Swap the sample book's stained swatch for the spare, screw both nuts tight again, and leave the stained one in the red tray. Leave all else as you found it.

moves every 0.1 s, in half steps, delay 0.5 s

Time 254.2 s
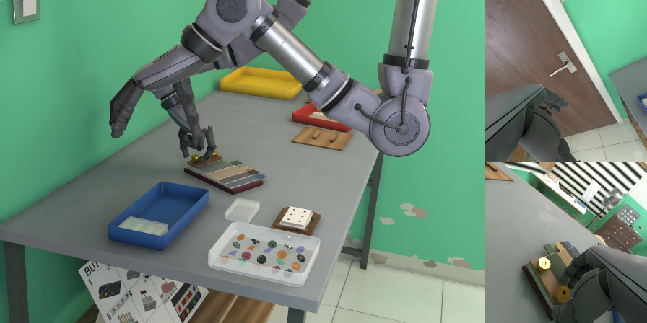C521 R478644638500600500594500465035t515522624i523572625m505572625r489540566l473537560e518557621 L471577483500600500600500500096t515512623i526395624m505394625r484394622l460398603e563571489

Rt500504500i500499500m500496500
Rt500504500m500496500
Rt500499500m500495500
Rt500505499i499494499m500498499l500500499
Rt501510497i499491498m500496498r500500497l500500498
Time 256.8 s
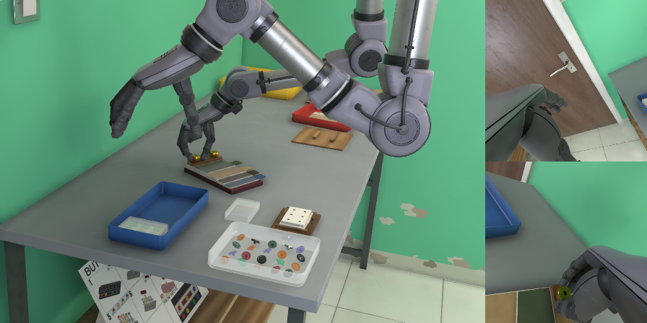C521 R479645638501600500401502512017t514531624i522563626m505563625r488543556l472540551e578570622 L471577483500600500600500500096t515512623i526395624m505394625r484394622l460398603e563571489

R496498498503612499500
R498498499503616499500
R498498499503612499500
R500498500503612499500
R500498500501612498500
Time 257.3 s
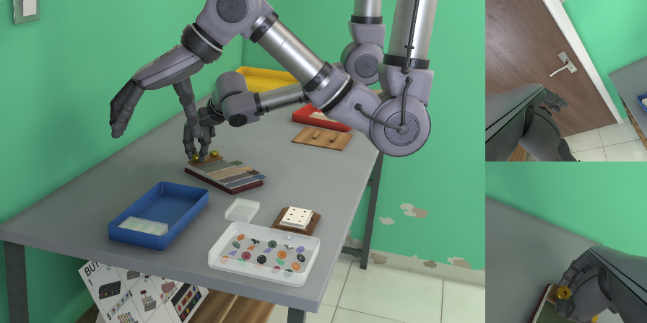C521 R479645638500600499449501586017t514531624i522563626m505563625r488543556l472540551e569572607 L471577483500600500600500500096t515512623i526395624m505394625r484394622l460398603e563571489

R500498500501612498500
R500498500499614497500
R500498500499612497500
R500498500499598497500
R501496498499552497500
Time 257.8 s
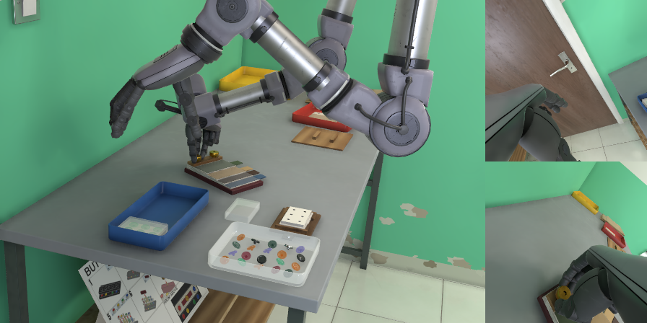C521 R479645638499600500547500588017t515531624i522563626m505563625r488543556l472540551e543569604 L471577483500600500600500500096t515512623i526395624m505394625r484394622l460398603e563571490

R503498499499516497500t504516495
Rt504514496i499492498m500495498
hold
Rt502514496i499491497
hold
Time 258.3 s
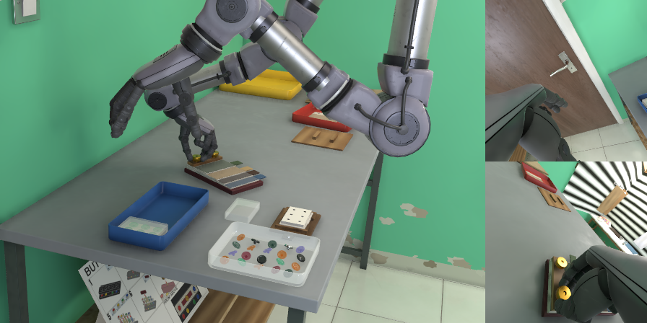C521 R479645638500600501597500523017t515531624i522563626m505563625r488543556l472540551e523561612 L470577484500600500600500500096t515512623i526395624m505394625r484394622l460398603e563571489

R497496501
hold
hold
hold
Rt501508498i500495499m500497499
R499496502500494500500t500501500i500499500m500499500
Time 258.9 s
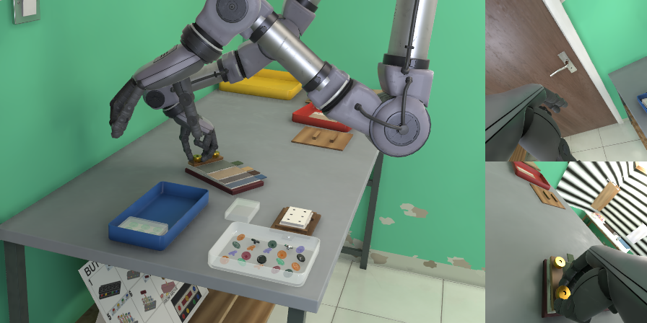C521 R479645638501600501597499522017t516531624i522564626m505563625r488543556l472540551e523561612 L471577483500600500600500500096t515512623i526395624m505394625r484394622l460398603e563571489

R499494502500482500500t500499500i500501500m500501500
R500496500500466500500
R501498498500434500500t500499500i500501500m500501500
R501500498500408500500i500501500m500501500
R502502496500394500500t500496500i500504500m500504500
R501502498500392500500t500493499i501508499m500508499r500498504l500499503
